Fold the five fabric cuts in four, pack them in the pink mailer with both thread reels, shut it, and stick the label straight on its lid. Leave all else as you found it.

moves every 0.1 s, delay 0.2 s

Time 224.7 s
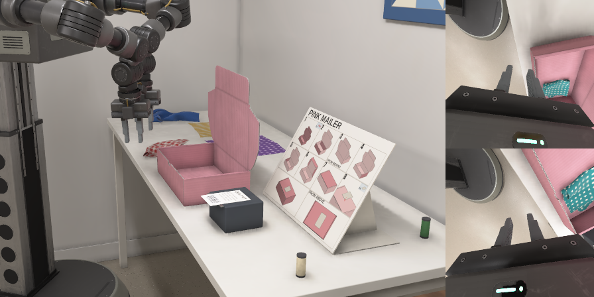C517 R439617669504600507600497498031e419524609 L439618707503600493600496498031e461524760

B500500570
B500500574
R499499502 L499499502 B500500577
B500500579
B500500580
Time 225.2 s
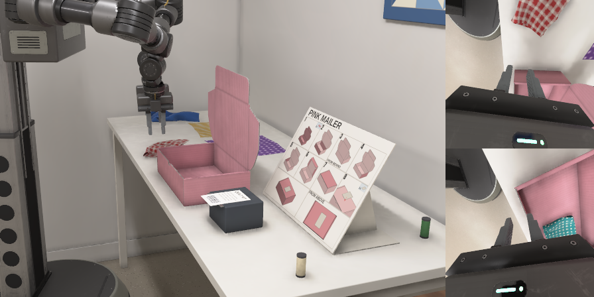C517 R452618695501600508597497522031e449524634 L443618732505600494597497522031e449524790

B500500577
B500500574
B500500569
B500500564
L499500499 B500500557
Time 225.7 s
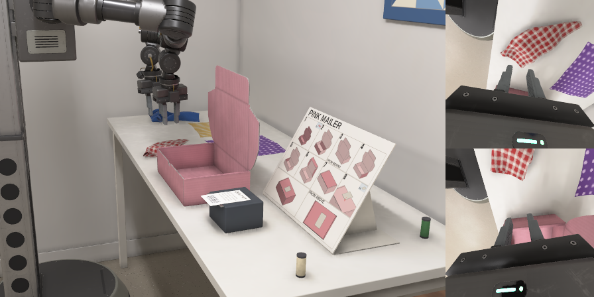C517 R458618731499600508586497551031e473524669 L439618763507600495586497551031e429524819

B500500546
B500500537
R500500498 B500500527
B500500516
R500500498 L501500498
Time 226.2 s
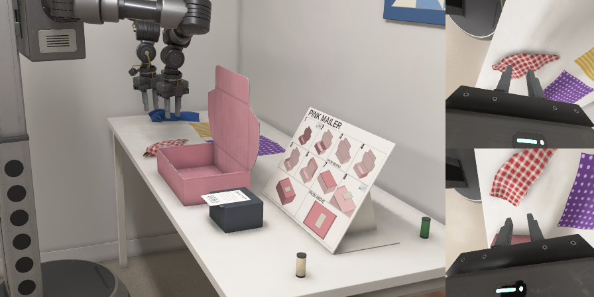C517 R457618748498600507578497563031e482524692 L433618777507600496577497563031e413524832

hold
hold
hold
hold
R499501501500502500500 L502501502500502500500
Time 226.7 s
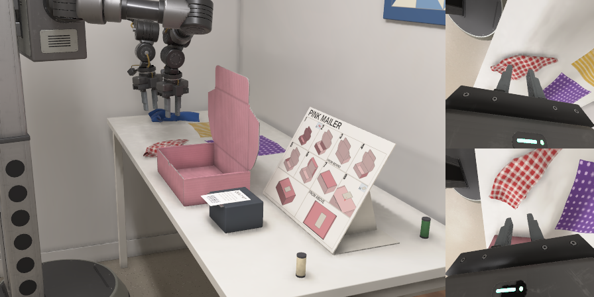C517 R457618748498600508577497563031e482524693 L433618777507600496577497564031e413524832

R499503500500504500500 L504503503500504500500
R499507500499507500500 L509507505501507500500
R498510500499511500500 L514510508501511501500
R497513500499515500500 L518513511501515501500
R497515499498518500500 L521515513501517501500
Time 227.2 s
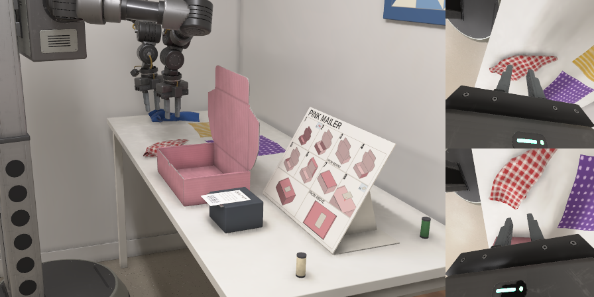C517 R457620748499600507583497556031e482526694 L437620779506600497583497556031e413525832

R497516500498518501500 L523515513501518501500
R496516500498519501500 L524516514501519501500
R496516500499519500500 L524516514501519500500
R496517499498519500500 L523516514502519500500
R496517499498519500500 L523516514502519500500
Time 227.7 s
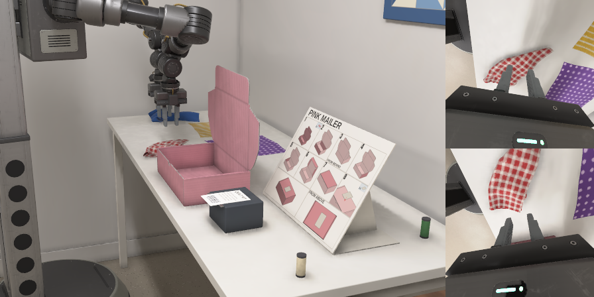C517 R455628748500600504596499527031e480533696 L448628785503600497596498527031e414527829

R496516500498519500500 L524516514502519501500
R496516500499519500500e496511506 L524516514501519501500
R496515500499518500500 L523515513501519501500e503514479
R496514499499516500500 L520514512501517500500e502517481
R497512500499513500500 L516512510501514500500e500518482
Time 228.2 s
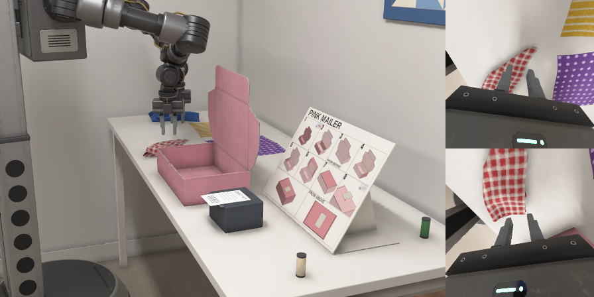C517 R453636748500600501600500494031e478540699 L460636792500600499600500494031e416532819

R498508500499510500500 L511508507501509500500e500513485
R498505500499506501500 L507504505501506500500e500509490
R499502500 L504502502
R500500500500501500500
hold
